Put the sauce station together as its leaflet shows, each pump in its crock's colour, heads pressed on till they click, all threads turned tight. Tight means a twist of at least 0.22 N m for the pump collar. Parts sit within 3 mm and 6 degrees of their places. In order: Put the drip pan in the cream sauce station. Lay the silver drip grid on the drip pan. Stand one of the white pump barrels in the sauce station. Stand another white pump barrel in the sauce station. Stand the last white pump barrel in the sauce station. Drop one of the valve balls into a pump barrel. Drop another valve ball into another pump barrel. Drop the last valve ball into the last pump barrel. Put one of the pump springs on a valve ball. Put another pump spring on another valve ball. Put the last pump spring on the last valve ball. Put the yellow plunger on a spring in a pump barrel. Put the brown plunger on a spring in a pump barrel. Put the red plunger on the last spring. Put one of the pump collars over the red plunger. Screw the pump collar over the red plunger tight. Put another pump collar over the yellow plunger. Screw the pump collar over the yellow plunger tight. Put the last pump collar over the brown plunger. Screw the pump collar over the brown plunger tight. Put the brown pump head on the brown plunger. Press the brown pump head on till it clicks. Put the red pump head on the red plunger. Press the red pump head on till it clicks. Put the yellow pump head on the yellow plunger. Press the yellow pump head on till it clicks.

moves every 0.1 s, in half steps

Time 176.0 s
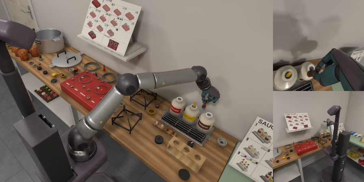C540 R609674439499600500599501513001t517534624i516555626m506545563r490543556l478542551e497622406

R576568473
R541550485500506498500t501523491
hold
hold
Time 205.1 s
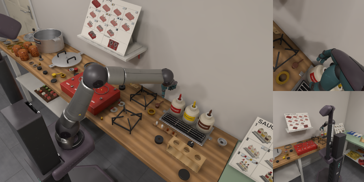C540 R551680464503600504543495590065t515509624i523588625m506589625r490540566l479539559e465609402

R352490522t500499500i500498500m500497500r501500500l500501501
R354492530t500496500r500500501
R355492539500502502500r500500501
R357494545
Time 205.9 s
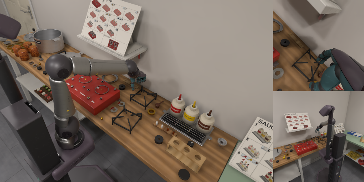C540 R506678478502600503545496589064t515507624i524586625m506586625r490540566l478539560e431599400

R369502570
R371504572
R373506576500502500500
R375506578
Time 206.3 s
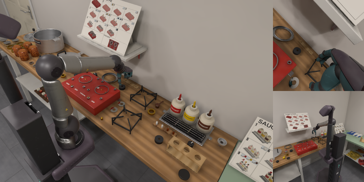C540 R486679490502600502545497589064t515507624i524586625m506586625r490540566l478539560e423599398

R376508582500502502500
R378508582
R380512584500502502500
R382512586
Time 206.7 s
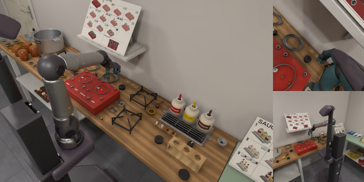C540 R467681503502600502546498589064t515507624i524586625m506586625r490540566l478539560e424599399

R382514588
R384516591
R384518591500502500500
R386520591
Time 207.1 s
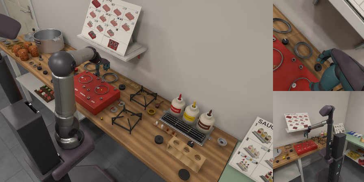C540 R448684517502600501546498589064t515507624i524586625m506586625r490540566l478539560e432600407

R386522591500504502500
R388526591e533528606
R388528591
R388532589
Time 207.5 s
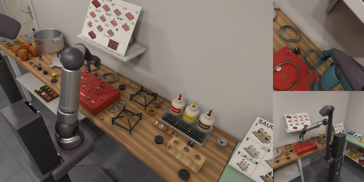C540 R433687530501600501548499588064t515507624i524586625m506586625r490540566l478539560e438603423

R388536589
R390540587500502500500
R390546585
R390552581
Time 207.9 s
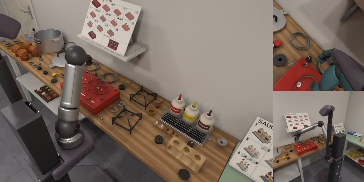C540 R415694545501600500548500588064t515507624i524586625m506586625r490540566l478539560e435611441

R393562577500502500500e457570609
R397572571e451576603
R408586564e450580595
R420594553502502502500
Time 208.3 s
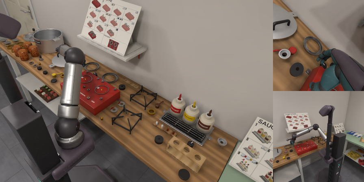C540 R397706558501600500549500587064t515507624i524586625m506586625r490540566l478539560e428622458

R442592534
R465580520
R484554507
hold
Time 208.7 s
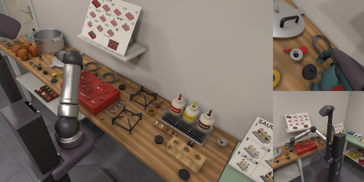C540 R391719562500600500550500587064t515507624i524586625m506586625r490540566l478539560e422631466

hold
R500500496500500500500
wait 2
R500498498
hold
R498504500
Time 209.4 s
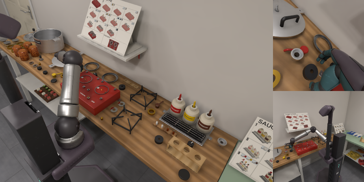C540 R391719562500600500550500587064t515507624i524586625m506586625r490540566l478539560e422631466

R496514502
R494526502
R494536502
R496536500
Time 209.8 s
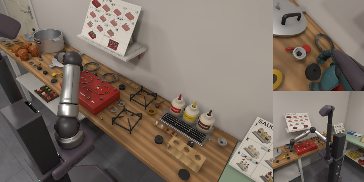C540 R390723562500600500550500587064t515507624i524586625m506586625r490540566l478539560e421633468

R498530500
R500520498t500506500i500495500m500495500
hold
Ri500495500m500495500
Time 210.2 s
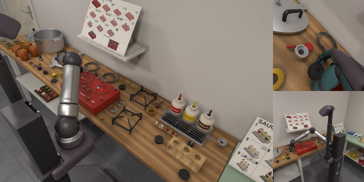C540 R390727562500600500550500587055t515512624i524582625m506582625r490540566l478539560e420635469

Rt500505500i500495500m500495500
Rt500504500i500495500m500495500
Rt500504500i500495500m500495500
Rt500499500i500495500m500499500
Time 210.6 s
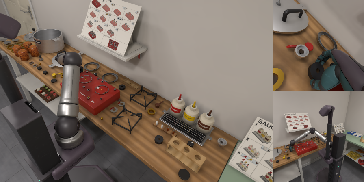C540 R390727562500600500550500587048t515514624i524577625m506577625r490540566l478539560e420635469

Rt500503500i500499500m500499500l500500499
Rt501508499i500498500m500498499r500500498l500500498
Rt501514499i500497500m500495499r500500497l501500497
Rt501512499r500500497
Rt501512499i499493499m500493499r500500497l501501497
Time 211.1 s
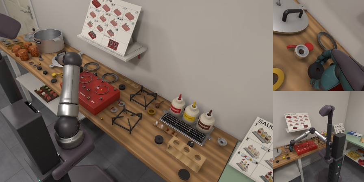C540 R390727562500600500550500587047t515516624i524577626m506577625r490540564l479540558e420635469

Rr500500497
R502498496r500500497l500500498
Rr500500497l500500498
hold
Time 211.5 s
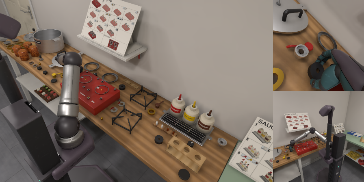C540 R390727562500600500550500587046t515516625i524577625m506577625r490540559l479540554e420635469

Rt500512498r500501497l500501498
hold
hold
R500474496500498500500r500501498l500501498
R500446496500496500500
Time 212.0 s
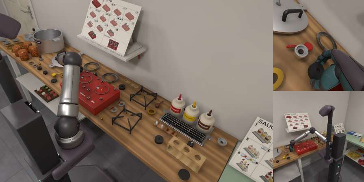C540 R390726562500600500549500587046t515516624i524577625m506577625r490541557l478542552e420634469

R501408492500490500500e522466473
R501384486500486500500r499502499e528456464
R499368478500482500500e531448454
R498364468500482500500e530442446
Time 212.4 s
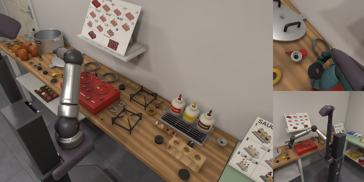C540 R390711561500600500544500590046t515516624i524577625m506577625r490543556l478542551e424628463

R497366454500480500500e528440438
R496370442500480500500e527438430
R493380423500480500500e525436419
R492390411500480500500
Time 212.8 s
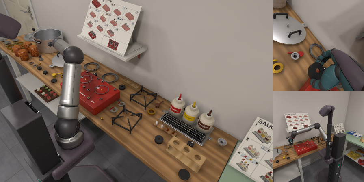C540 R389688551500600500533500594046t515516624i524577625m506577625r490543556l478542551e429618452

R491404395500480500500
R492418383500480500500
R490436373500480500500
R489454367500480500500
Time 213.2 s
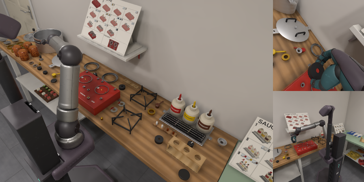C540 R388676534500600501523499597046t515516624i524577625m506577625r490543556l478542551e432607435

R489474365498480500500
R489488367498482500500
R491504387498484500500
R494512411500488500500
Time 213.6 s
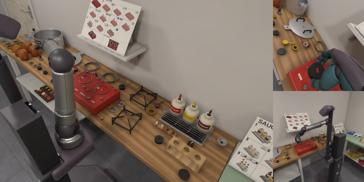C540 R386674516500600500514500599046t515516624i524577625m506577625r490543556l478542551e429600414

R498512446
hold
R501502488
R500500494498500500500
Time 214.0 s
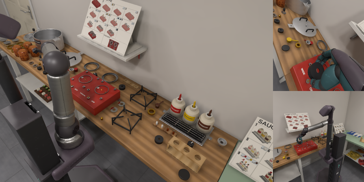C540 R386676509500600500511500599046t515516624i524577625m506577625r490543556l478542551e427599406

hold
hold
hold
B500499500
B501495500
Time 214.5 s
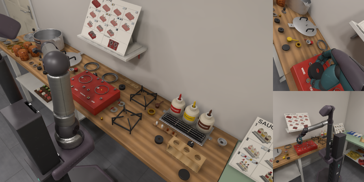C540 R386676509500600500511500599046t515516624i524577625m506577625r490543556l478542551e427599406

B502486500
R504498498 B503476500
B504465501
B505457501
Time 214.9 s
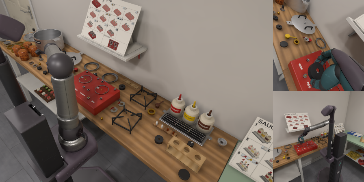C540 R393676504500600500511500599046t515516624i524577625m506577625r490543556l478542551e434599401

B506449501
B507443500
B508437500
B508433500
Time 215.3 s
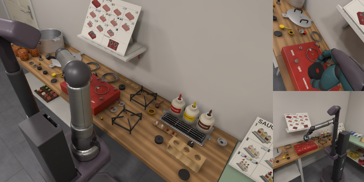C540 R410676493500600500511500599046t515516624i524577625m506577625r490543556l478542551e454599389

B509431501
B509430501
B509430501
B508432501
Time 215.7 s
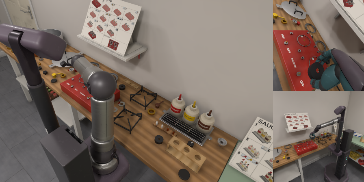C540 R438676475500600500510500599046t515516624i524577625m506577625r490543556l478542551e479599373

B508436501
B507441500
B506446500
B506453500
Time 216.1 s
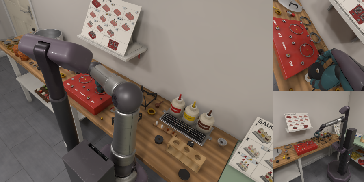C540 R459676462500600500510500599046t515516624i524577625m506577625r490543556l478542551e501599359

B505462501
B504472501
B502482500
B501491500
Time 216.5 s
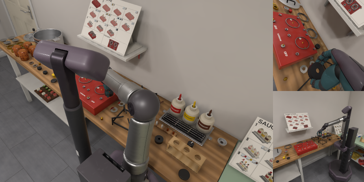C540 R470675454500600500510500600046t515516624i524577625m506577625r490543556l478542551e512599352

hold
hold
hold
hold
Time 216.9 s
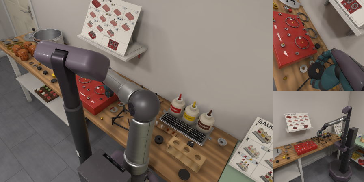C540 R470676454500600500510500600046t515516624i524577625m506577625r490543556l478542551e512599352

hold
R524492500500494500500
R550488503500488500500
R586486510500478500500
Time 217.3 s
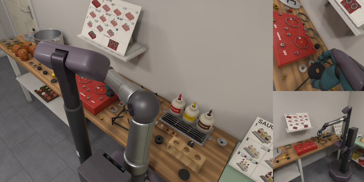C540 R471675454500600500509500600046t515516624i524577625m506577625r490543556l478542551e512599350

R613488511500472500500
R631492515502466500500
R641494517502464500500
R643496517502464500500
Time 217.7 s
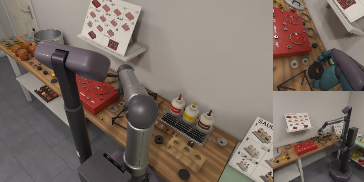C540 R491674457500600499491501600046t515516624i524577625m506577625r490543556l478542551e510599346

R643496517502464500500
R643498517502464500500
R643502517502464500500
R643502517502464500500
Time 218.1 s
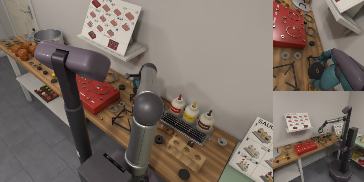C540 R513674460500600500473500596046t515516624i524577625m506577625r490543556l478542551e516599350

R643504515502464500500
R643504515500462498500
R641504515500462498500
R641506515500464500500
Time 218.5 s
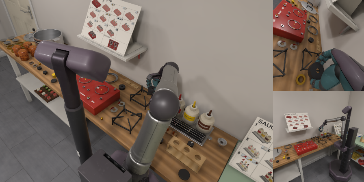C540 R536674464500600500454500589046t515516624i524577625m506577625r490543556l478542551e530603357

R643508515500464500500
R643508513502464500500t502512498
R641508513502464500500
R639510513500466500500
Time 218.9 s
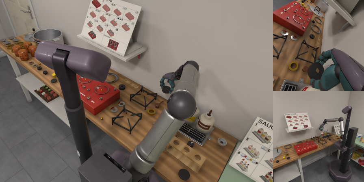C540 R558676467500600500437500578046t516516624i524577625m506577625r490543556l478542551e547611366

R633512515500468500500
R613516511500472500500
R588516510500478498500
R554512504500486498500
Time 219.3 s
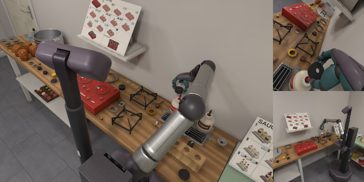C540 R577678469499600500425499567046t516516624i524577625m506577625r490543556l478542551e560623375

hold
Rt500512498
R500498498500498500500
hold
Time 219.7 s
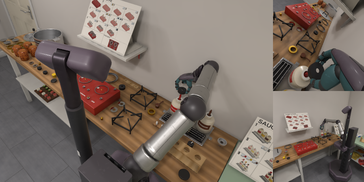C540 R581679470500600500423500564046t516516624i524577625m506577625r490543556l478542551e562626377

hold
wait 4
R498498500
hold
Rt499512499
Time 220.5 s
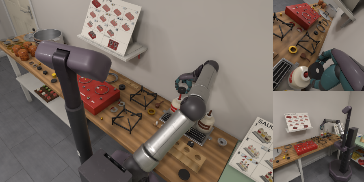C540 R580679470500600500423500564046t516516624i524577625m506577625r490543556l478542551e562626377

hold
hold
R498508496
R498518494
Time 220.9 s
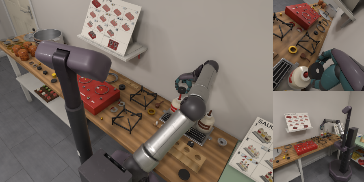C540 R580679470500600500423500564046t514516624i524576625m506577625r490543556l478542551e562626377

R499530492
R500534494
R500530496
R500522496
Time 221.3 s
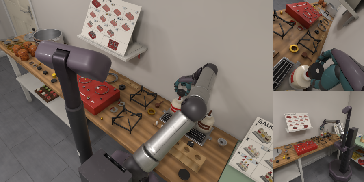C540 R580684469500600500423500564046t514516624i524576625m506577625r490543556l478542551e563626376

R500514496
hold
Rt502513498
R498498498
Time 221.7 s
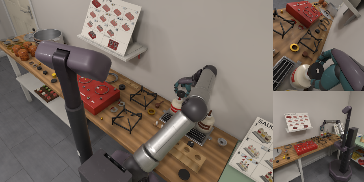C540 R580686469500600500423500564046t514516624i524576625m506577625r490543556l478542551e564627376

R498498498
hold
hold
R498502500
R496508500
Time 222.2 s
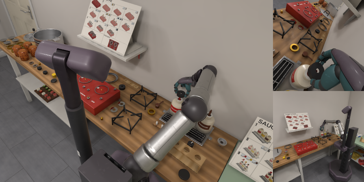C540 R580686469500600500423500564046t515516624i524576625m506577625r490543556l478542551e563627376

R496512500
R498514498
R500514498
R500514498
